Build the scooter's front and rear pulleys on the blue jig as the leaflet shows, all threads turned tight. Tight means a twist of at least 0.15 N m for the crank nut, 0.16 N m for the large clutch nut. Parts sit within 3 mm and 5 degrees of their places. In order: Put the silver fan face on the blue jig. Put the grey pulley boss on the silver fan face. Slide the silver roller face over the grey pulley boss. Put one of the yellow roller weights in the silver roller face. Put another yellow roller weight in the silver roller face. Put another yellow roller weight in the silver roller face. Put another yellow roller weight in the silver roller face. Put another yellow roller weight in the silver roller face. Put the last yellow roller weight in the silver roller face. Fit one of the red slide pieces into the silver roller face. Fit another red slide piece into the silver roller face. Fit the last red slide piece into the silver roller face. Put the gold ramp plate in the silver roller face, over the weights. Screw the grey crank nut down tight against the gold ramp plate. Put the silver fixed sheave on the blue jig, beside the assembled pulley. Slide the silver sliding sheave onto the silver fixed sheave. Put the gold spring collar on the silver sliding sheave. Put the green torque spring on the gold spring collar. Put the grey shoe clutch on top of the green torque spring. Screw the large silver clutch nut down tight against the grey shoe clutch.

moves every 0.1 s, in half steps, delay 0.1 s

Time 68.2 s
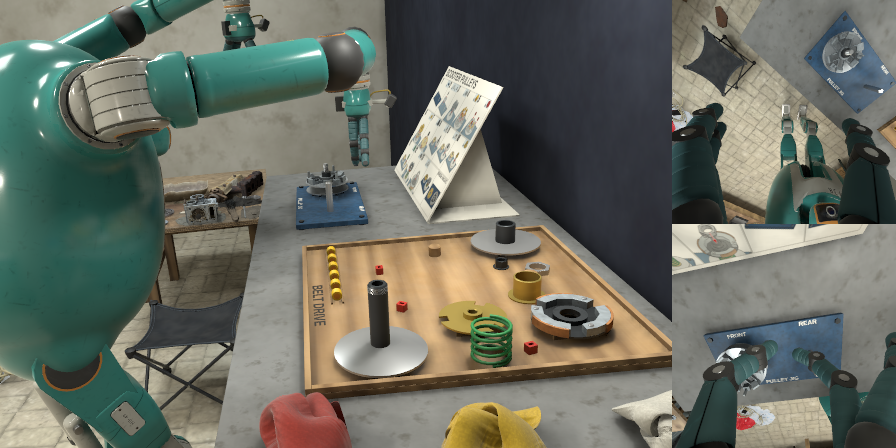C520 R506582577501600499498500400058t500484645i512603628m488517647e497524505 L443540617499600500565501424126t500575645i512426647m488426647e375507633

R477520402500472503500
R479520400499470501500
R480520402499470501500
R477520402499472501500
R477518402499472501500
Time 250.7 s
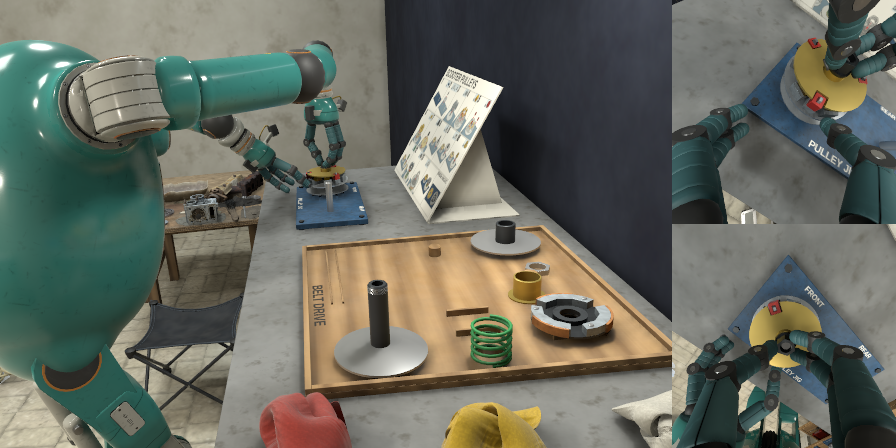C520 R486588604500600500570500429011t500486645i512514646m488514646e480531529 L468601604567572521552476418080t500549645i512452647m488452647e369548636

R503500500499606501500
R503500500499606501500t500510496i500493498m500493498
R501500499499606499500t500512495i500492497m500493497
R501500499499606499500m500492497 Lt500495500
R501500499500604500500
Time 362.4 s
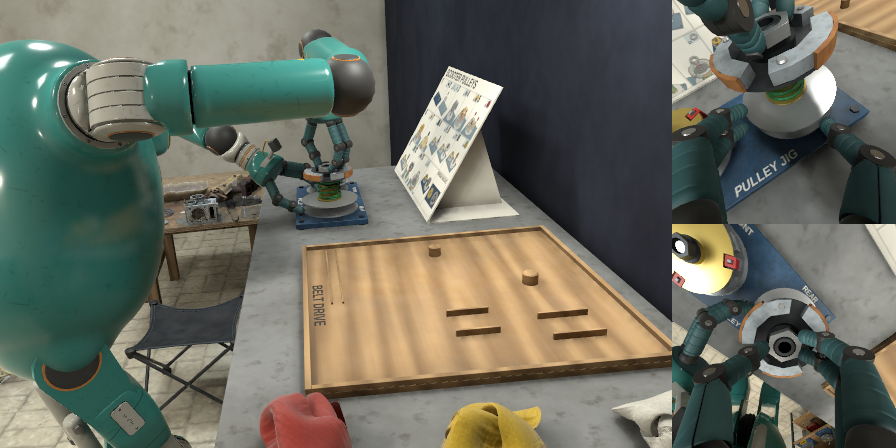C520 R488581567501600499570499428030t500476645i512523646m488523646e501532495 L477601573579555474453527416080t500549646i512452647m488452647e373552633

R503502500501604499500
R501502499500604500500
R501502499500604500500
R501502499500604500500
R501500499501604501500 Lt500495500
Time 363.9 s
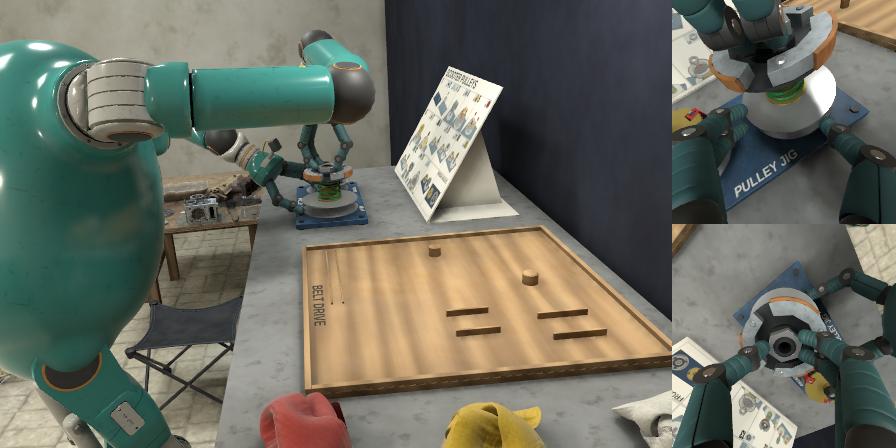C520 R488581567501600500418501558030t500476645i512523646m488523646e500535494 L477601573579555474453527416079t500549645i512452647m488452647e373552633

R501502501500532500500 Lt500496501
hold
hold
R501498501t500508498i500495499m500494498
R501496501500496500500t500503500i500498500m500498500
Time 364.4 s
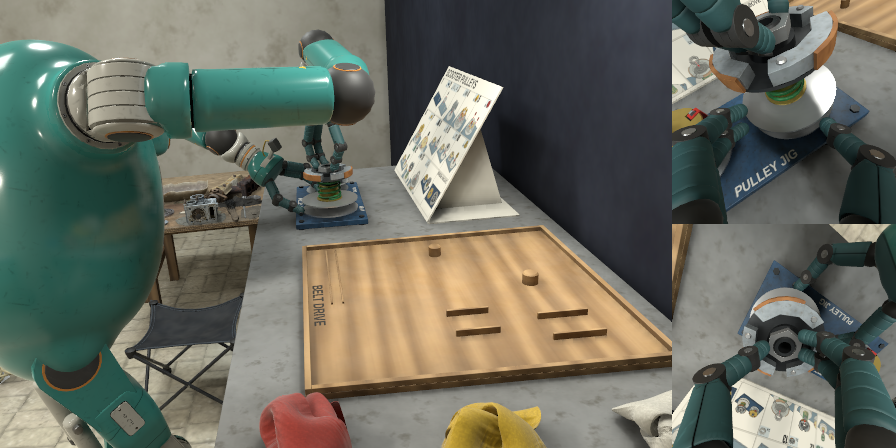C520 R488581567501600499438501578030t500476645i512523646m488523646e500536495 L477601573579555474453527416080t500549646i512452647m488452647e373552633

R501494501500486500500t500499500i500501500m500501500
R501490501500472500500t500498500i500502500m500502500
R503492500500444500500t500497500i500504500m500504500
R503500500499416501500t500496500i500504500m500505500
R503504500499402501500i500504500m500505500 Lt500495500
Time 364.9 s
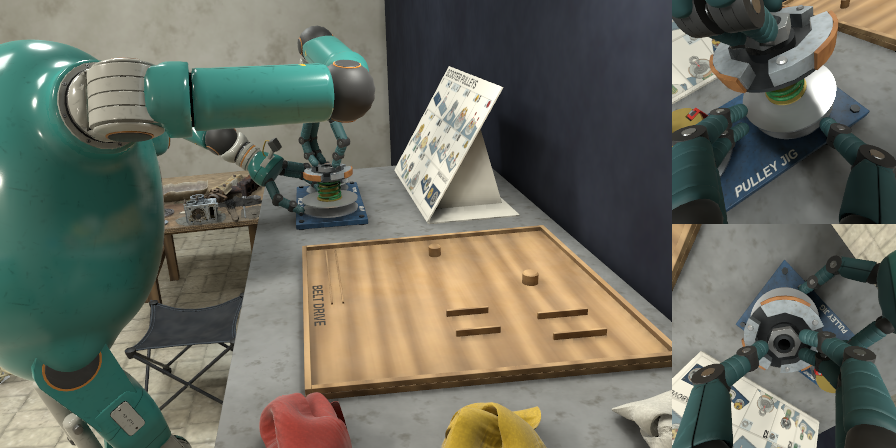C520 R488579567501600499420501561034t500473645i512525646m488525646e500535495 L477601573579555474453527416080t500549646i512452647m488452647e373552633

R501502501500400500500
R501500501500398500500t500499500
R503500500499398501500t500499500
R503502500497400500500
R501502501500400500500
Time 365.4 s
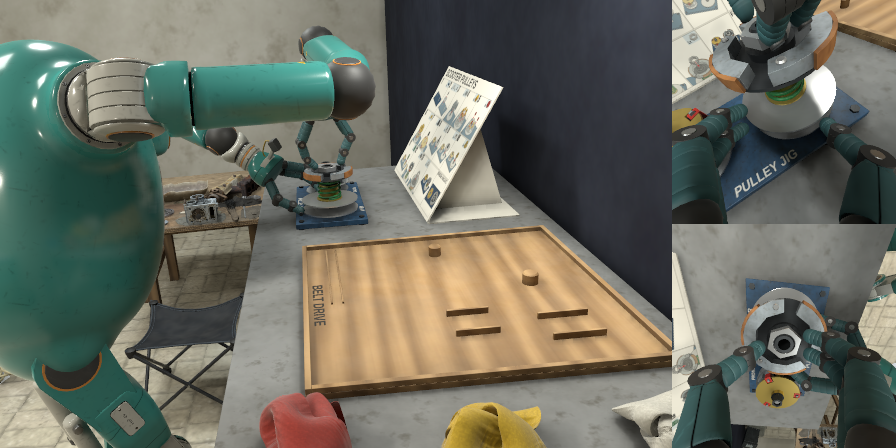C520 R488579567501600499405500470042t500470646i512529646m488529647e501534495 L477601573579555474453527416079t500549645i512452647m488452647e373552633

R501500501500400500500
R501500501500400500500
R501502501500398500500
R501502501500398500500
R501500501499400501500
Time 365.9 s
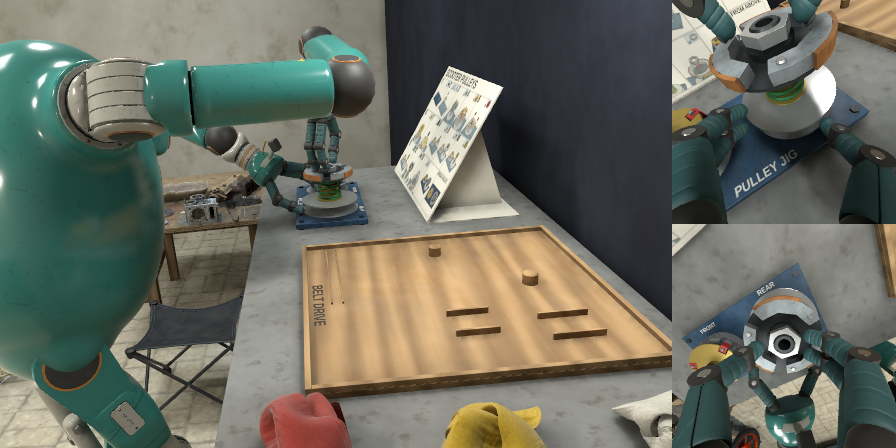C520 R488579567501600500470500405042t500470646i512529646m488530647e501533494 L477601573579555474453527416080t500549645i512452647m488452647e373552633

R500500500497400500500
R501502499500400500500
R503502500500400500500
R503502500500400500500
R501502501500398500500
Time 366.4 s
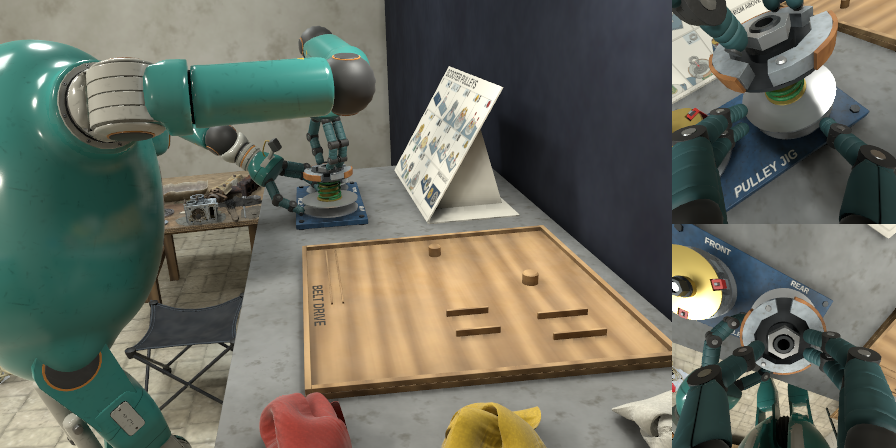C520 R488579567501600499561499420042t500470646i512529646m488530647e501532494 L477601573579555474453527416079t500549645i512452647m488452647e373552633

R501502501499398501500 Lt500496501
R500500500499400501500
R500500500500400500500
R503500500500400500500
R503500500500398500500
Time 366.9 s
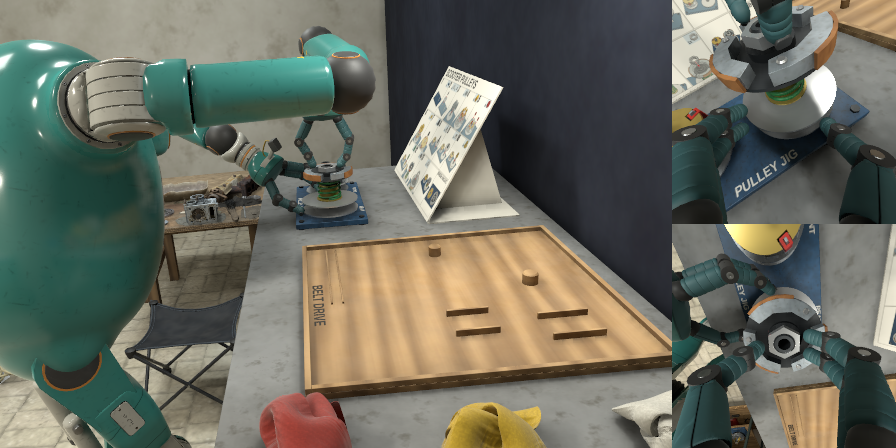C520 R488579567501600499600499504042t500470646i512529646m488530647e501531494 L477601573579555474453527416080t500549646i512452647m488452647e373552633

R501500501500398500500
R501502501500400500500
R501502501497404500500
R503502500497420500500
R501500501500440500500 Lt500496500
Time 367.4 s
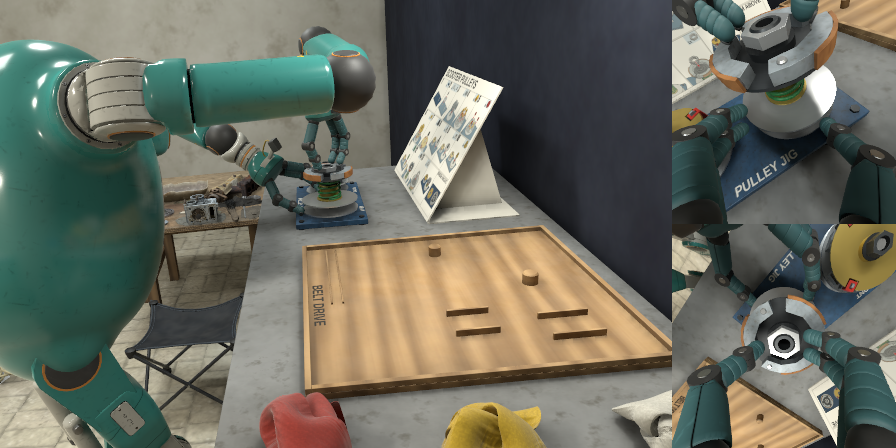C520 R488579567501600499555500583042t500470646i512529646m488530647e501531494 L477601573579555474453527416080t500549646i512452647m488452647e373552633

R501500501500468500500
hold
hold
R501506499t500504500i500496500m500496500
R500510500t500505500m500495500
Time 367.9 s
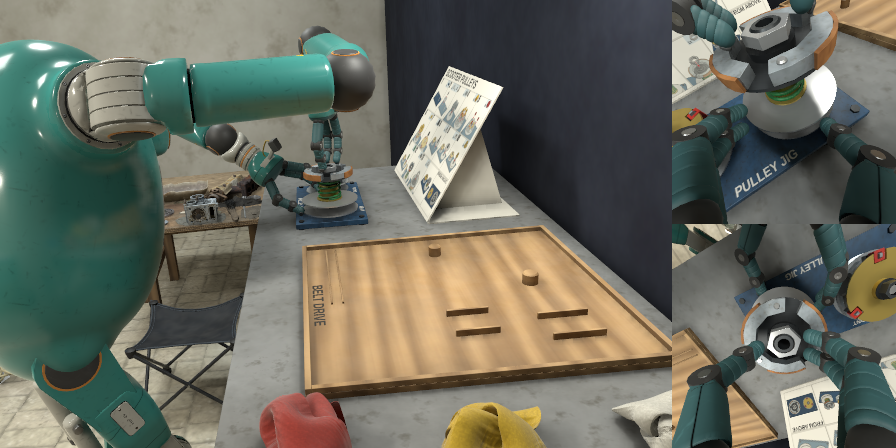C520 R488579567501600499530501596042t500470646i512529646m488530647e501531494 L477601573579555474453527416080t500549645i512452647m488452647e373552633

R500510500t500505500i500496500m500495500
R500506500t500505500i500496500m500495500
R503504500t500501500i500496500m500495500
Rt500499500i500496500m500499500
R503502500500502500500t500503499i500499500m500499500 Lt500495501
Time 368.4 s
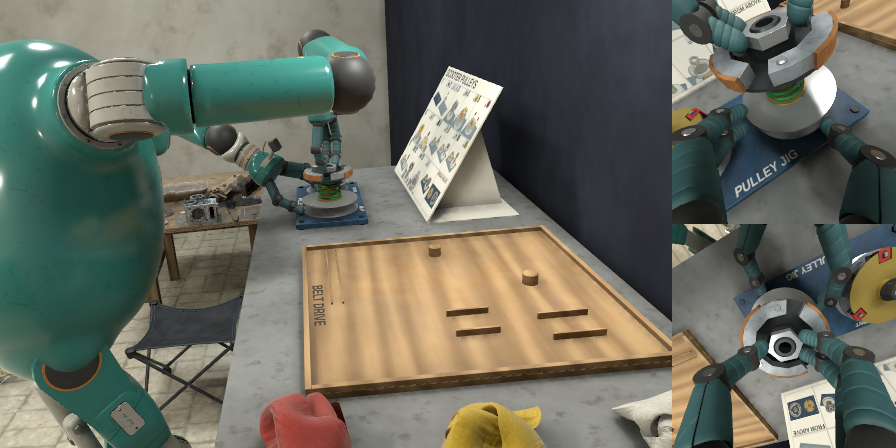C520 R488581567501600499530500595032t500474646i512524646m488524647e501531494 L477601573579555474453527416080t500549645i512452647m488452647e373552633

R503502500500506500500t500508498i500497499m500496499
R503502500500514500500t500512497i500495499m500493498
R501502501500524500500t500509498i500496499m500494498
R501502501500542500500i500495498m500493498
R503502500501560501500t500509497i500494498
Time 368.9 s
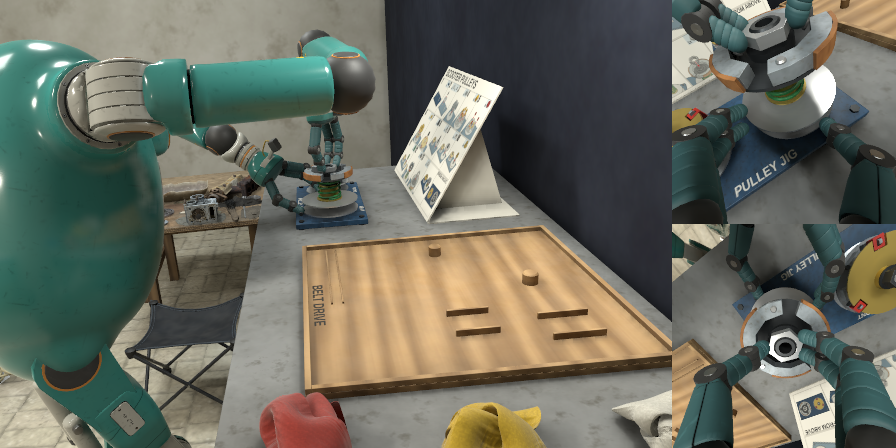C520 R488581567501600499544500590030t500476645i512523646m488524647e501531494 L477601573579555474453527416079t500549646i512452647m488452647e373552633

R503502500501580501500 Lt500496500
R503502500500594500500m500492498
R503502500500602500500t500510497i500493499
R503502500500604500500t500511497m500491498
R503502500500604500500i500493498
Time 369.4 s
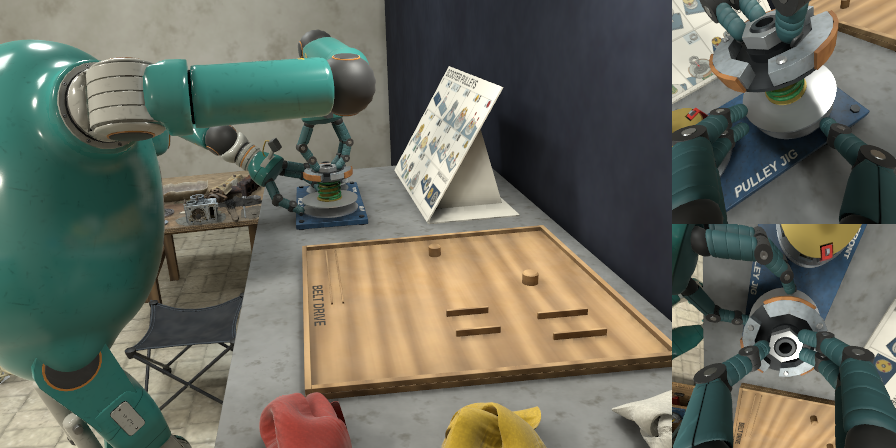C520 R488581567501600499596499528030t500476645i512523646m488523647e501532494 L477601573579555474453527416080t500549645i512452647m488452647e373552633

R503502500500604500500
R503502500500604500500
R501502499500604500500
R501502499500604500500
R501502499500604500500
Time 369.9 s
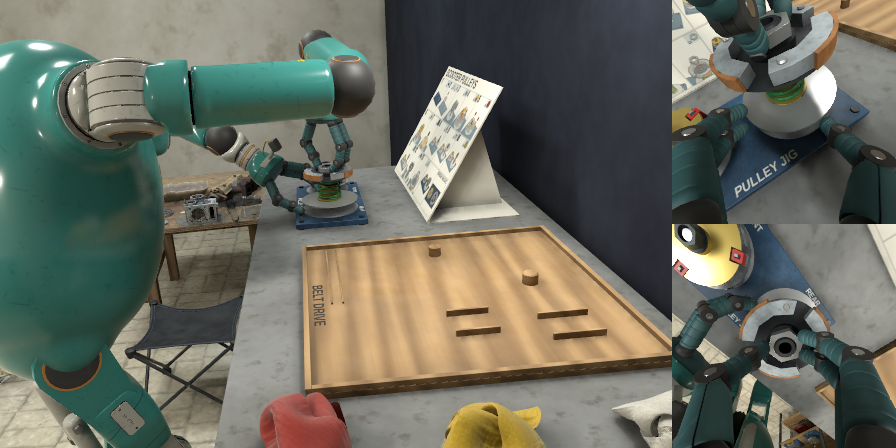C520 R488581568501600499576499435030t500476645i512523646m488523647e501533495 L477601573579555474453527416080t500549645i512452647m488452647e373552633

R501502499500604500500
R500502497500604500500
R500502497500604500500
R500502497500604500500
R499502499500602500500 Lt500495501
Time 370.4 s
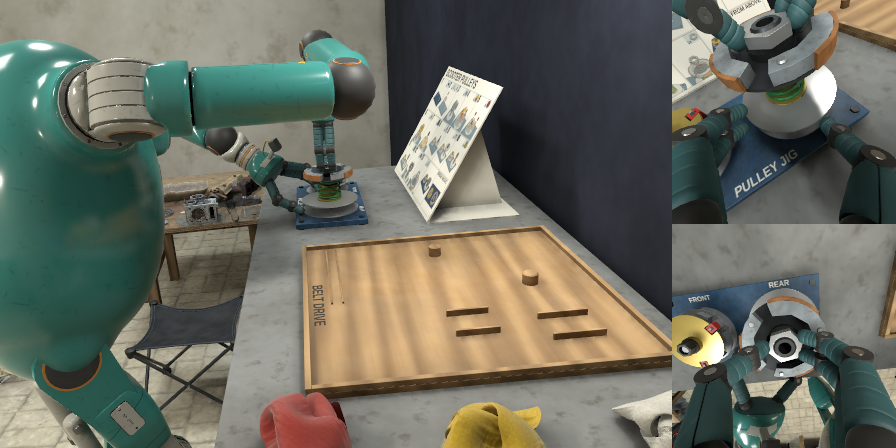C520 R488581567501600499487500401029t500476645i512523646m488523647e501534494 L477601573579555474453527416080t500549645i512452647m488452647e373552633

R499502499500602500500
R499502499500604500500
R499502499500604500500
R500502500501604501500
R499502501501604501500
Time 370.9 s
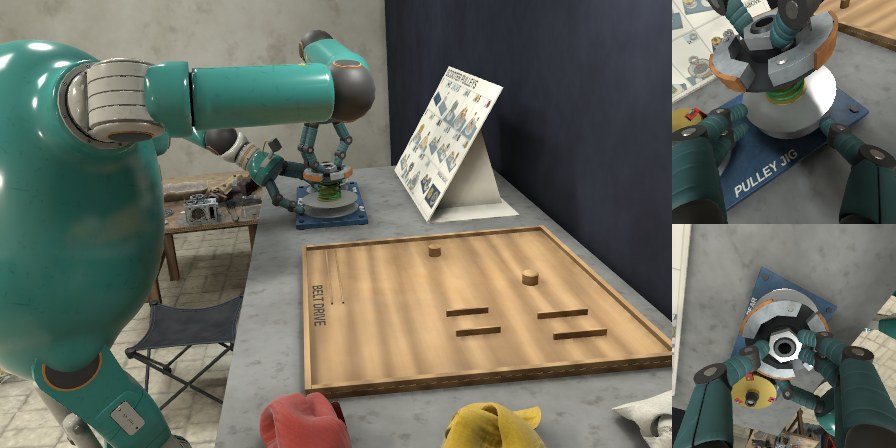C520 R488581567501600499410501456029t500476646i512522646m488523647e501535494 L477601573579555473453527416079t500549646i512452647m488452647e373552633

R499502501500602500500
R499502501500602500500
R499502501500604500500
R500502500500602500500 Lt500496500
R500502500501582501500
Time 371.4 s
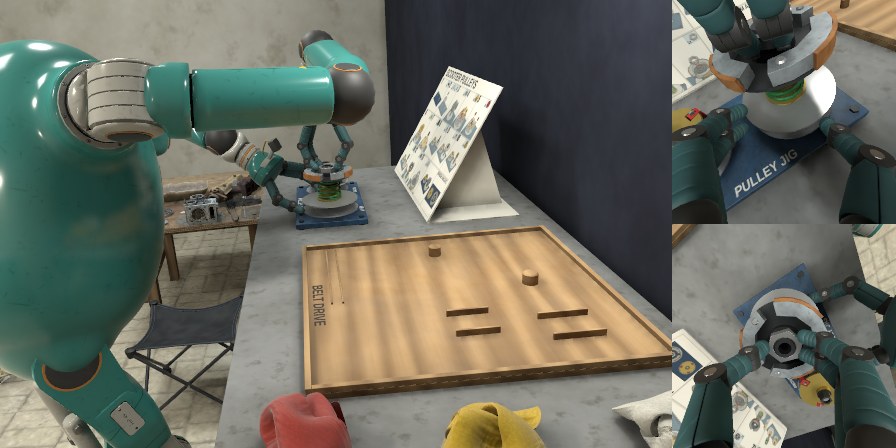C520 R488581567501600499414502550030t500476646i512522646m488523647e500536495 L477601573579555474453527416079t500549646i512452647m488452647e373552633

R501502501501558501500
R501502501500532500500
hold
hold
R501498501t500509497i500495499m500494498
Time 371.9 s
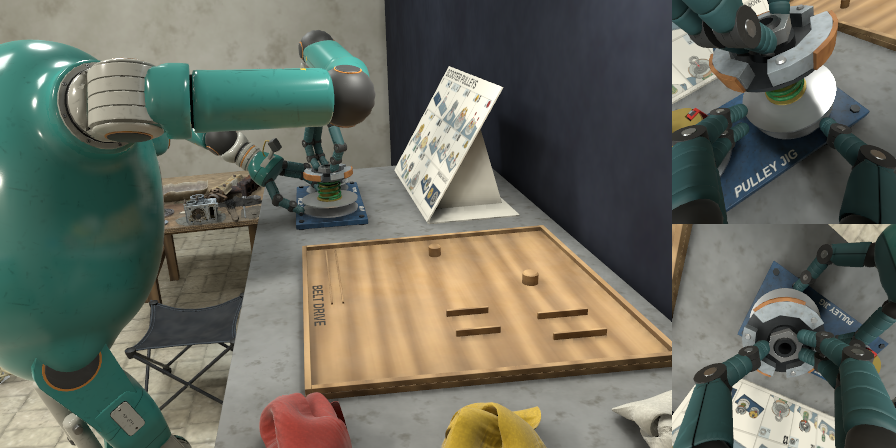C520 R488581567501600499438501578029t500476646i512522646m488523647e500537495 L477601573579555474453527416080t500549645i512452647m488452647e373552633

R501496501500496500500t500503499i500498499m500498499
R501492501500488500500t500499500i500501500m500501500
R501490501500474500500t500498500i500502500m500502500e503480500
R501492501500442500500t500497500i500504500m500503500e503472497
R501500501499414501500t500495500i500505500m500505500
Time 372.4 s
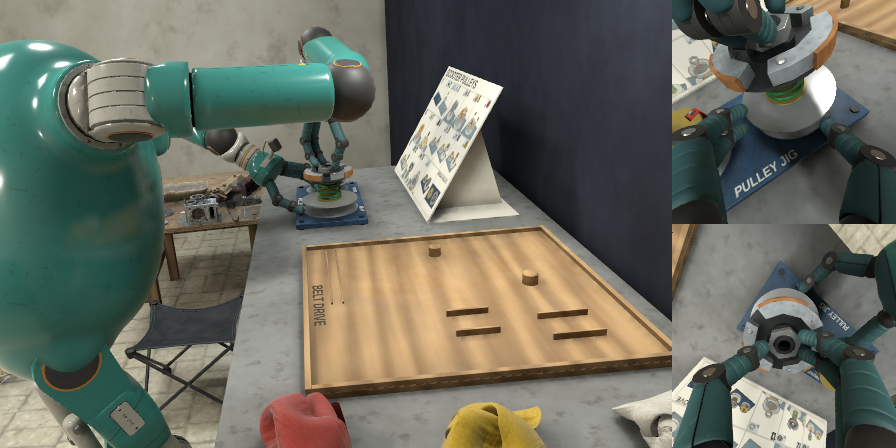C520 R488579567501600499426501567032t500474646i512524646m488524647e501534495 L477601573579555474453527416079t500549645i512452647m488452647e373552633

R501500501499404501500m500505500 Lt500496501
R503502500500402500500t500497500i500503501
R503502500500400500500
R503502500500400500500
R501502501500398500500i500501500
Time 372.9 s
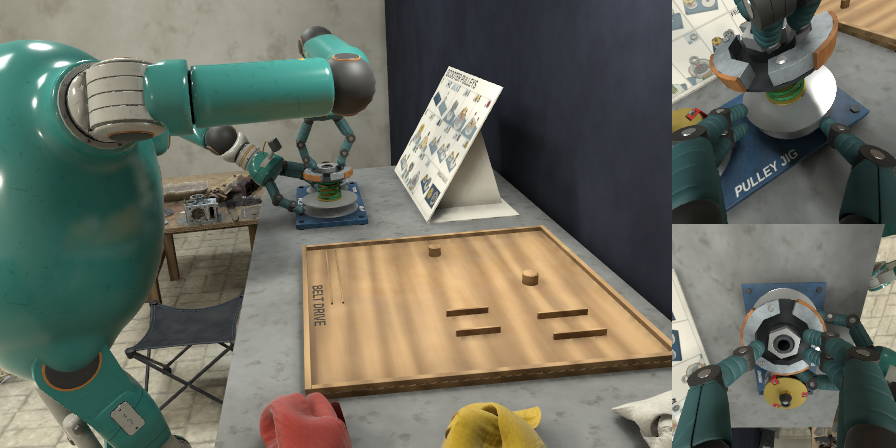C520 R488579567501600499402501481042t500470646i512529647m488530647e501532494 L477601573579555474453527416080t500549646i512452647m488452647e373552633

R501500501499400499500
R501500501497400500500
R501502501499400501500
R501502501500400500500
R501500499500400500500
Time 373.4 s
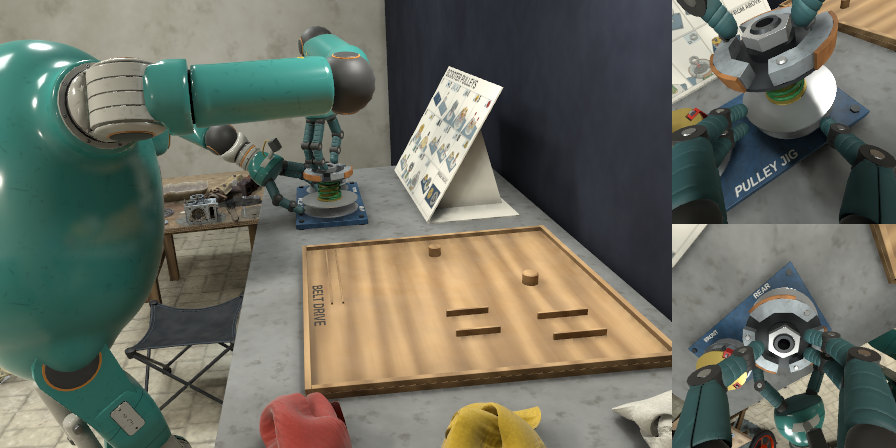C520 R488579567501600499468500405043t500469646i512530647m488530647e501531494 L477601573579555474453527416080t500549646i512452647m488452647e373552633

R500500500500400500500
R501502501499398501500
R501502501499398501500 Lt500495500
R501500501500400500500
R503500500500400500500
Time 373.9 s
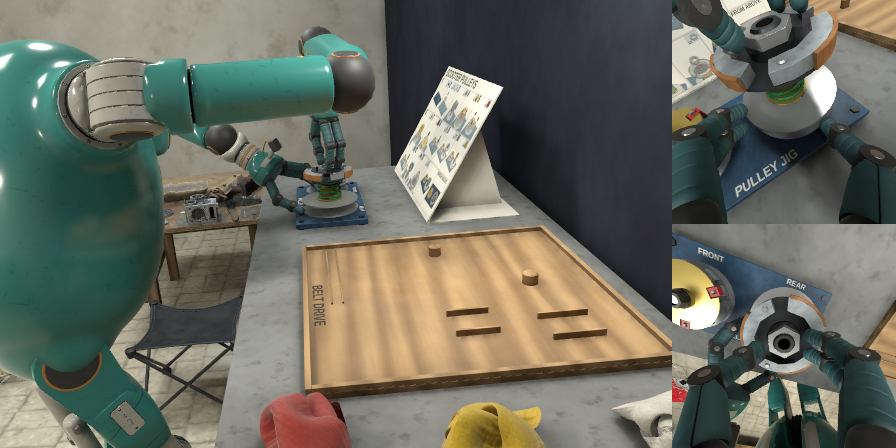C520 R488579567501600499551499414043t500469646i512530647m488530647e501531494 L477601573579555474453527416080t500549646i512452647m488452647e373552633

R503500500500400500500
R501502501500400500500
R500502500500400500500
R500502500499400501500
R503500500497402500500
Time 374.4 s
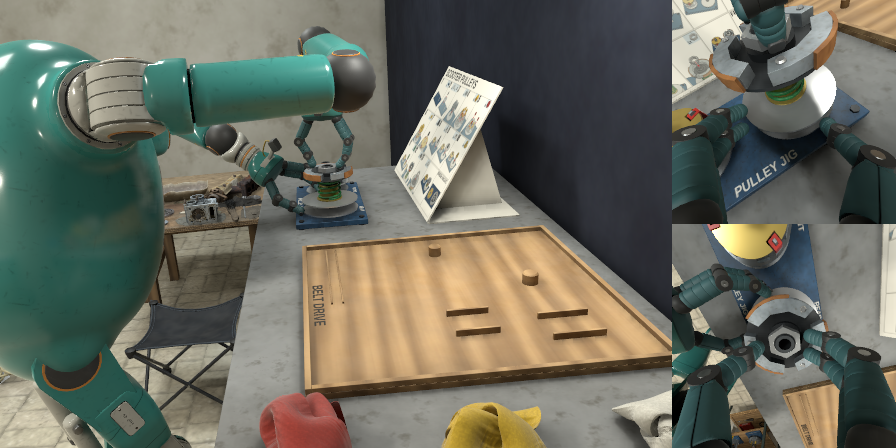C520 R488579567501600500600499492043t500469646i512530647m488530647e501531494 L477601573579555474453527416080t500549645i512452647m488452647e373552633

R503500500499400499500
R501502501500400500500
R501502501499400501500
R503502500499404501500
R503500500500420500500
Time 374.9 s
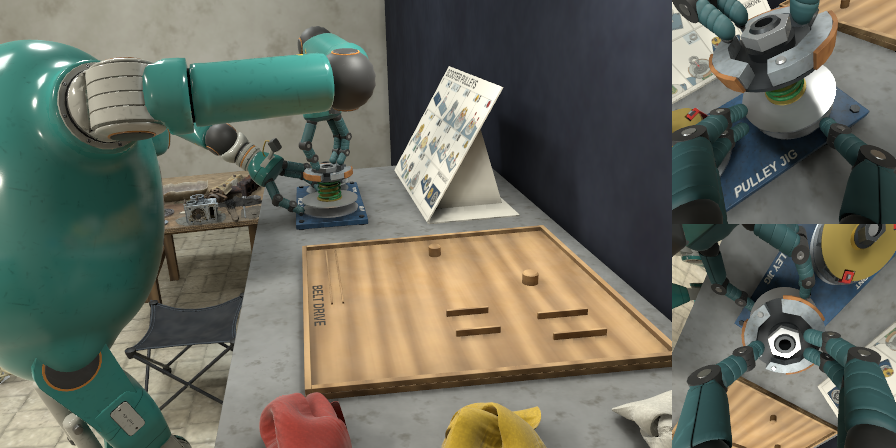C520 R488579567501600499565500576043t500469646i512530647m488530647e501530494 L477601573579555474453527416079t500549645i512452647m488452647e373552633

R501502501500442500500
R501502501500468500500
Lt500496501
hold
hold
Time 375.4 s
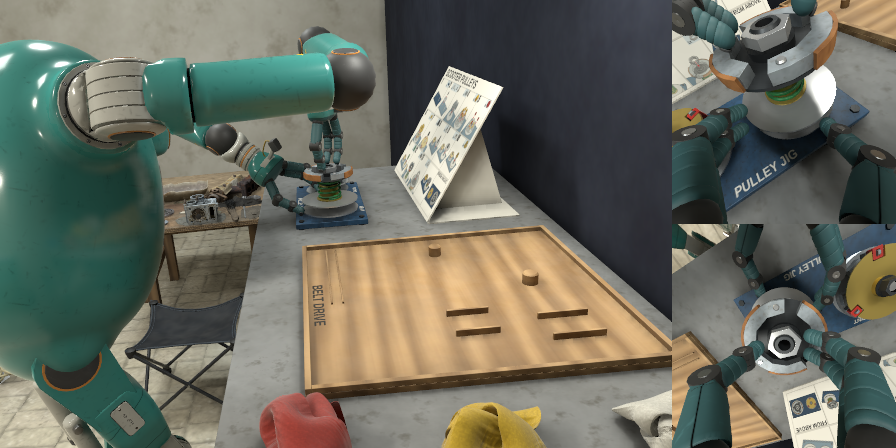C520 R488579567501600500533500594043t500469646i512530647m488530647e501530494 L477601573579555474453527416080t500549646i512452647m488452647e373552633

R503506500t500505500i500495500m500495500
R503510500
R500510500t500505500i500495500m500495500
R500506500t500505500i500495500m500495500
Rt500501500i500495500m500495500
R503502500500502500500t500499500i500498500m500498500
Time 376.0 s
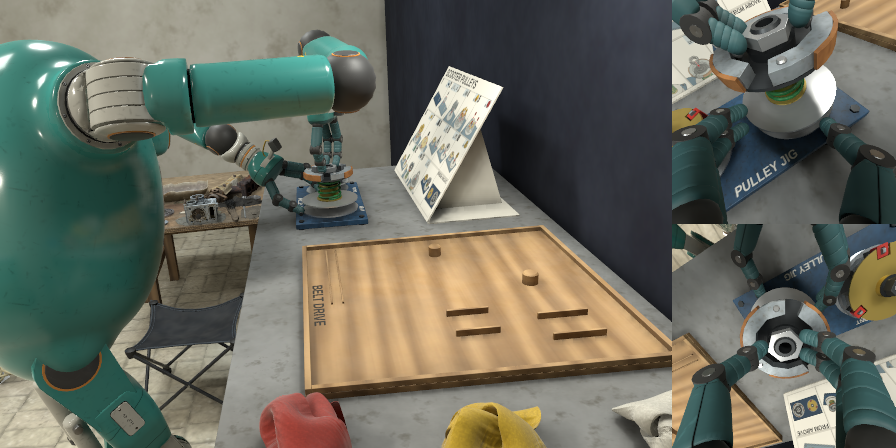C520 R488581567501600499533500594033t500474646i512524647m488525647e501531494 L477601573579555474453527416080t500549646i512452647m488452647e373552633

R501502501500504500500t500505498i500497499m500497499
R503502500499506501500t500510497i500495498m500495498
R503502500499512501500t500513496i500493497m500492497
R503502500500522500500i500493498 Lt500495500
R503500500501542499500i500493498m500492498
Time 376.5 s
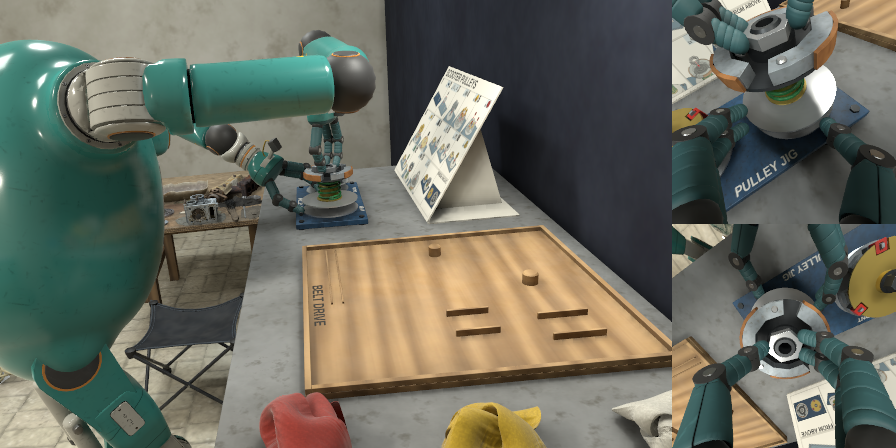C520 R488581567501600499538501592030t500476645i512523646m488523646e501531494 L477601573579555474453527416080t500549646i512452647m488452647e373552633

R503500500500560500500
R503500500500578500500
R503500500500592500500
R503502500500598500500
R503502500500600500500
